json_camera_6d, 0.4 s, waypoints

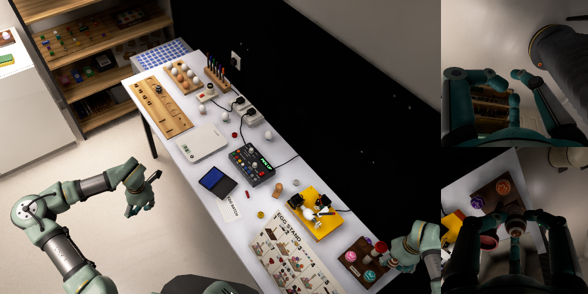R 603 400 1186, 0 59 81, -35 76 -55, 34, tips 0 -23 146, 23 13 146, -22 14 146. L -266 213 1196, 1 58 81, 98 15 -11, 10, tips 0 0 147, 16 -10 109, -16 -10 108. Base. Camera 1362, 0 -58 -81
{"right": {"position": [0.603, 0.400, 1.186], "rotation": [0.938, 0.279, -0.206, -0.347, 0.758, -0.553], "gripper": 0.034, "thumb": [0.000, -0.023, 0.146], "index": [0.023, 0.013, 0.146], "middle": [-0.022, 0.014, 0.146]}, "left": {"position": [-0.266, 0.213, 1.196], "rotation": [0.186, -0.798, 0.573, 0.982, 0.148, -0.113], "gripper": 0.010, "thumb": [0.000, 0.000, 0.147], "index": [0.016, -0.010, 0.109], "middle": [-0.016, -0.010, 0.108]}, "base": [0.000, 0.000, 0.000]}

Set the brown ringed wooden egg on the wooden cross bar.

{"right": {"position": [0.602, 0.404, 1.195], "rotation": [0.936, 0.283, -0.208, -0.351, 0.760, -0.546], "gripper": 0.019, "thumb": [0.000, -0.015, 0.143], "index": [0.012, 0.008, 0.142], "middle": [-0.010, 0.008, 0.141]}, "left": {"position": [-0.266, 0.214, 1.196], "rotation": [0.186, -0.798, 0.573, 0.983, 0.147, -0.114], "gripper": 0.010, "thumb": [0.000, 0.000, 0.147], "index": [0.016, -0.010, 0.108], "middle": [-0.017, -0.010, 0.108]}, "base": [0.000, 0.000, 0.000]}
